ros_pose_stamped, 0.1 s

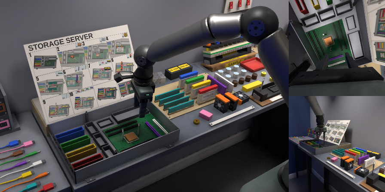R 560 282 109, 5 3 -100, 97 -24 4, 55. Camera -227 790 825, 68 -46 -57, -53 -85 4
pose: {position: {x: 0.5596, y: 0.2822, z: 0.1094}, orientation: {x: 0.788, y: 0.615, z: 0.031, w: 0.003}}
gripper: {position: 0.0547}

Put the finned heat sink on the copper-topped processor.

pose: {position: {x: 0.5779, y: 0.2480, z: 0.1113}, orientation: {x: 0.840, y: 0.540, z: 0.048, w: 0.005}}
gripper: {position: 0.0606}
